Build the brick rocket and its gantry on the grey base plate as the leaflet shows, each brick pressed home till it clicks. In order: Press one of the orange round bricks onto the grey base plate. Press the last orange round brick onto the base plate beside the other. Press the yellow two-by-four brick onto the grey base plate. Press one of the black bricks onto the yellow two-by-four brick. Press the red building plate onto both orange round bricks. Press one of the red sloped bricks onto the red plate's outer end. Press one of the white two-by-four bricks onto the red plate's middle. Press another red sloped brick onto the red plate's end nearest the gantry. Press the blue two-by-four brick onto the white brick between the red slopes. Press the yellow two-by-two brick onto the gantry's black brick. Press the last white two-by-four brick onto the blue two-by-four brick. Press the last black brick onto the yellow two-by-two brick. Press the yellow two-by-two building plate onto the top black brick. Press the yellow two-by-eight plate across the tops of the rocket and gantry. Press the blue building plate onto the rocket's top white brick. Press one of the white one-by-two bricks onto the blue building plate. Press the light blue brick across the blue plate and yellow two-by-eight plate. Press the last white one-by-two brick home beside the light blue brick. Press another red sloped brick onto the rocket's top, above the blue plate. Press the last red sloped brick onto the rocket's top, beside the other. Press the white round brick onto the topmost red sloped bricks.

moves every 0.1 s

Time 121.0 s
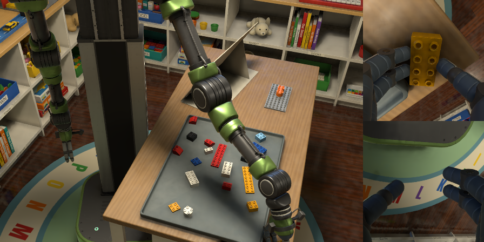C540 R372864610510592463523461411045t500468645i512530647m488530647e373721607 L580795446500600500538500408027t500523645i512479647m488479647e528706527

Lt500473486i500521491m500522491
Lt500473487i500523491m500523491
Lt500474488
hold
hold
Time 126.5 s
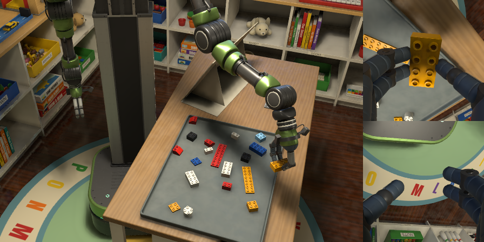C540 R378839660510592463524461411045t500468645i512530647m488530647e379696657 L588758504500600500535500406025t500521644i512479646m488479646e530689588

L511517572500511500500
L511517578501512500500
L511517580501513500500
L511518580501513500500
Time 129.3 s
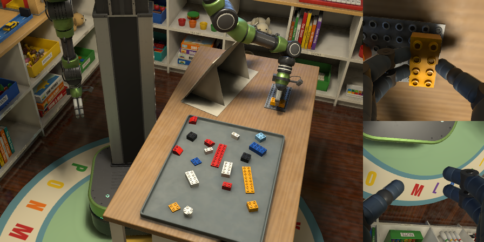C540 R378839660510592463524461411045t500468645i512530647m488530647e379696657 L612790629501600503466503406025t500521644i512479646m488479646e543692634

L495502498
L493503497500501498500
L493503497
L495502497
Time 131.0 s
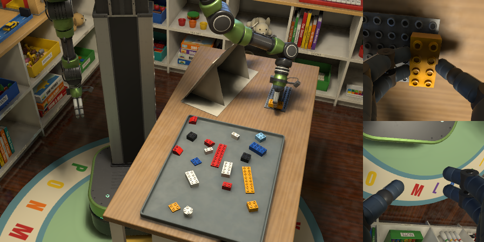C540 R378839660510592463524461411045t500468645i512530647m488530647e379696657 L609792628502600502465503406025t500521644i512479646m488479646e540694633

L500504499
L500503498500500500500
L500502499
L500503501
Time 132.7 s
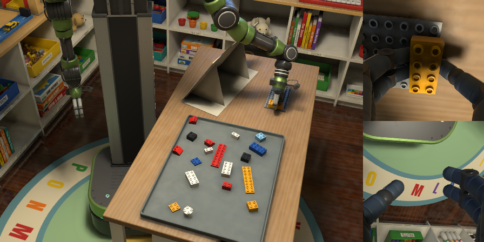C540 R378839660510592463524461411045t500468645i512530647m488530647e379696657 L610795628503600502466503406025t500523644i512481644m488481644e545691634

hold
L499509499
L499503499500500500500t500479492i500516496m500516496
L499502499t500492498i500506499m500506499
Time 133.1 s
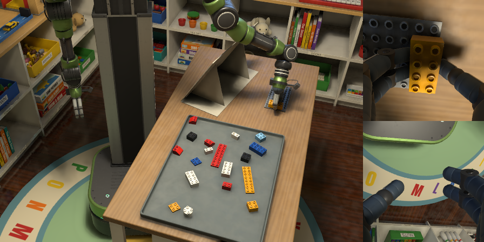C540 R378839660510592463524461411045t500468645i512530647m488530647e379696657 L610795628503600502466503406025t500523644i512480645m488480645e544692634

Lt500501500i500500499m500500499
Lt500502500i500499500m500499500
Lt500503500i500498500m500498500
hold
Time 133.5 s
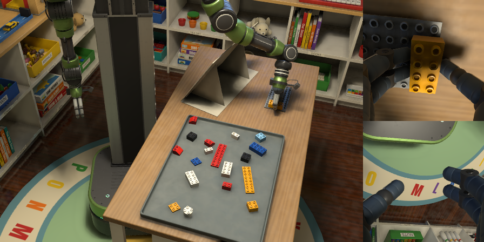C540 R378839660510592463524461411045t500468645i512530647m488530647e379696657 L610795628503600502466503406030t500526644i512479645m488479644e542693634

Li500498500m500498500
Li500498500m500498500
hold
L499499499499500501500t500499500i500498501m500498501
L499497499498499502500m500497501
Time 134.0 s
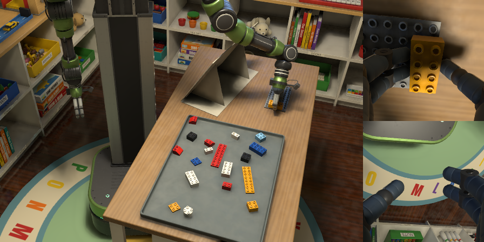C540 R378839660510592463524461411045t500468645i512530647m488530647e379696657 L610795628503600502466502406032t500526644i512477645m488478644e542693634

L499495499i500498501
L500495500498499502500i500497500m500498500
L500496500t500502501i500497501m500497501
Lt500503501i500497501m500497501
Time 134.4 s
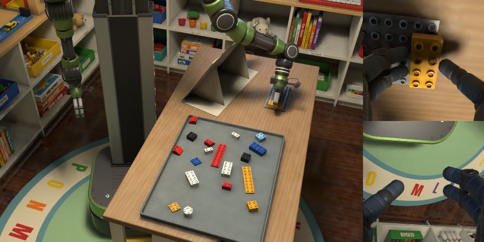C540 R378839660510592463524461411045t500468645i512530647m488530647e379696657 L610793628501600500466500406035t500527644i512474646m488474645e543692634

Li500497501m500497501
Lt500497501i500503501m500502501
Lt500489501i500511501m500510501
Lm500511500
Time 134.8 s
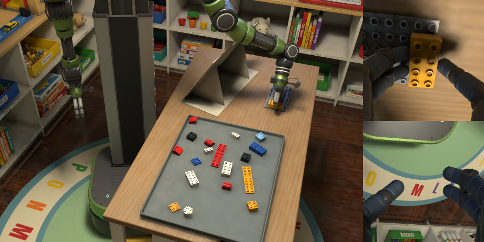C540 R378839660510592463524461411045t500468645i512530647m488530647e379696657 L610793628500600500467500406028t500523646i512478647m488477647e543692634

Lt500498500i500501500m500501500
Lt500490495i500508496m500506497
L499502499t500479490i500516493m500515494
Lt500472485i500522490m500521491
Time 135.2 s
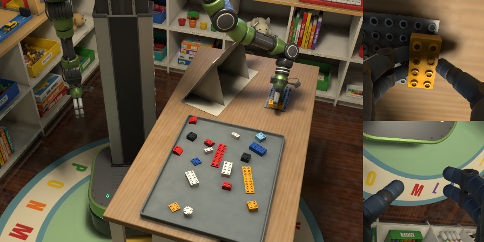C540 R378839660510592463524461411045t500468645i512530647m488530647e379696657 L610793628500600500467500406026t500521644i512478647m488478646e543692634

Lt500474487i500522491m500521492
Lt500474488i500524490m500523491
Lt500475489i500525490m500524491
L499500500
L500499500
L500498500
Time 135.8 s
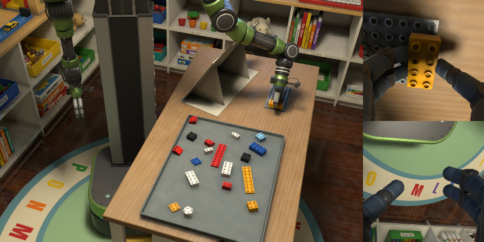C540 R378839660510592463524461411045t500468645i512530647m488530647e379696657 L610792628500600500466500406025t500520644i512478646m488478646e542692634

L500498500
hold
hold
L499500499
hold
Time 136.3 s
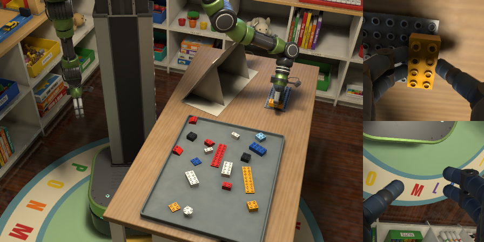C540 R378839660510592463524461411045t500468645i512530647m488530647e379696657 L610792628500600500467500406025t500520644i512478646m488478646e542693634

hold
hold
L499503500503500499500
L498504500505500498500
L498505499505500497500
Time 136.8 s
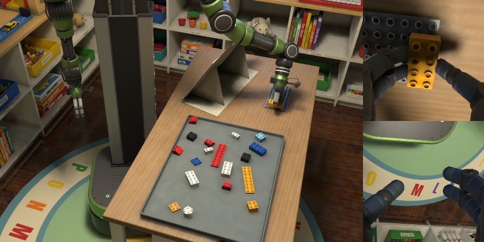C540 R378839660510592463524461411045t500468645i512530647m488530647e379696657 L609792628501600503467503406025t500520644i512478646m488478646e541693633

L499505499503500498500
L500504499
L500503498
L500503500
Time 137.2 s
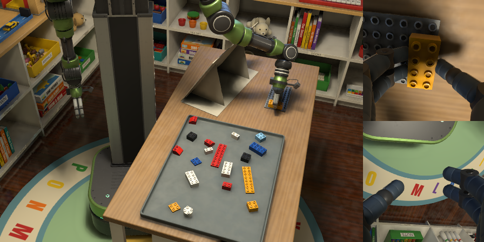C540 R378839660510592463524461411045t500468645i512530647m488530647e379696657 L609793627503600504467505406025t500520644i512478646m488478646e540694633

L501503501
L499503501
L498503501
L498505500
L499507500
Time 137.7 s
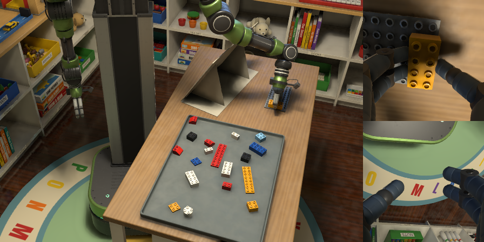C540 R378839660510592463524461411045t500468645i512530647m488530647e379696657 L609793627503600505467505406025t500520644i512478646m488478646e540694633

L500511500
L500515500
L499519500
L499522500t500474488i500523491m500522492
